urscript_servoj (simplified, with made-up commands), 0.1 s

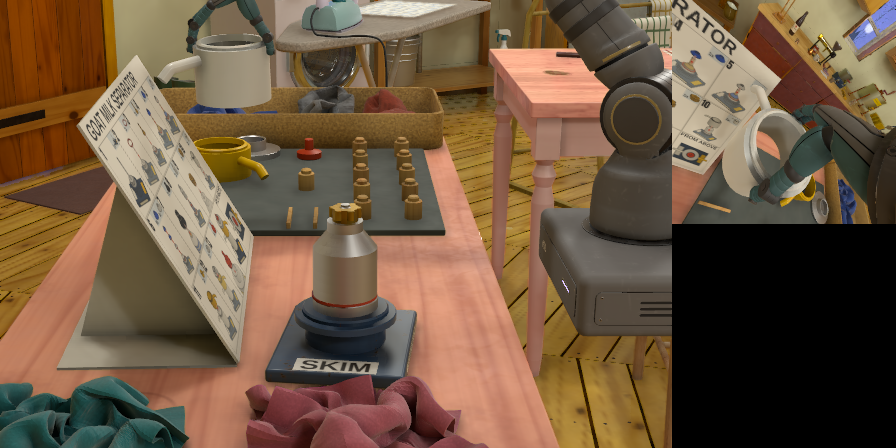R joints 32 32 27 59 -16 57 4, 612 -141 1092, -3 0 -100, 98 -22 -3, 81, tips 13 -16 100, 18 99 97, 3 98 100. Torso joints 511. Base. Camera 462 1432 1343, 0 -95 -31, -100 0 0
servoj([0.5552, 0.5567, 0.4641, 1.0239, -0.2809, 0.9900, 0.0696])
rq_move(0)
set_thumb([0.013, -0.016, 0.100])
set_index([0.018, 0.099, 0.097])
set_middle([0.003, 0.098, 0.100])
set_torso([0.511])
set_base([0.000, 0.000, 0.0000])

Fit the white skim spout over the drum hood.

servoj([0.5447, 0.4046, 0.5282, 1.2287, -0.2216, 0.9416, 0.0494])
set_thumb([0.014, 0.012, 0.106])
set_index([0.016, 0.085, 0.102])
set_middle([0.004, 0.085, 0.103])
